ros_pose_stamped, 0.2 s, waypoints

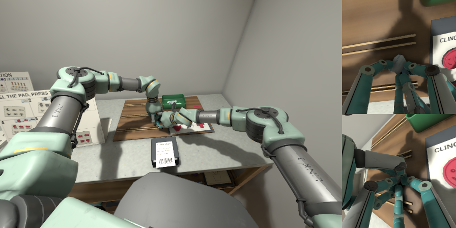R 560 239 31, 31 73 -61, -16 -59 -79, 11, tips 0 -14 146, 12 7 147, -11 6 146. L 567 263 25, 1 0 -100, 69 -73 0, 28, tips 0 22 146, 21 -11 146, -18 -11 146. Base. Camera 106 25 536, 71 21 -67, 28 -96 0
right_pose: {position: {x: 0.5595, y: 0.2392, z: 0.0309}, orientation: {x: -0.885, y: 0.144, z: -0.105, w: 0.430}}
right_gripper: {position: 0.0107}
right_thumb: {thumb_x: 0.0000, thumb_y: -0.0138, thumb_z: 0.1463}
right_index: {index_x: 0.0116, index_y: 0.0071, index_z: 0.1466}
right_middle: {middle_x: -0.0113, middle_y: 0.0057, middle_z: 0.1462}
left_pose: {position: {x: 0.5667, y: 0.2634, z: 0.0250}, orientation: {x: 0.929, y: 0.369, z: 0.005, w: 0.000}}
left_gripper: {position: 0.0281}
left_thumb: {thumb_x: 0.0000, thumb_y: 0.0217, thumb_z: 0.1456}
left_index: {index_x: 0.0206, index_y: -0.0105, index_z: 0.1464}
left_middle: {middle_x: -0.0185, middle_y: -0.0108, middle_z: 0.1460}
base: {forward: 0.0000, left: 0.0000, turn_left: 0.000}

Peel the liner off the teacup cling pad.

right_pose: {position: {x: 0.5606, y: 0.2427, z: 0.0270}, orientation: {x: -0.885, y: 0.144, z: -0.105, w: 0.430}}
right_gripper: {position: 0.0041}
right_thumb: {thumb_x: 0.0000, thumb_y: -0.0098, thumb_z: 0.1463}
right_index: {index_x: 0.0077, index_y: 0.0046, index_z: 0.1466}
right_middle: {middle_x: -0.0078, middle_y: 0.0047, middle_z: 0.1462}
left_pose: {position: {x: 0.5659, y: 0.2636, z: 0.0220}, orientation: {x: 0.929, y: 0.369, z: 0.003, w: 0.000}}
left_gripper: {position: 0.0131}
left_thumb: {thumb_x: 0.0000, thumb_y: 0.0123, thumb_z: 0.1416}
left_index: {index_x: 0.0049, index_y: -0.0029, index_z: 0.1390}
left_middle: {middle_x: -0.0057, middle_y: -0.0035, middle_z: 0.1398}
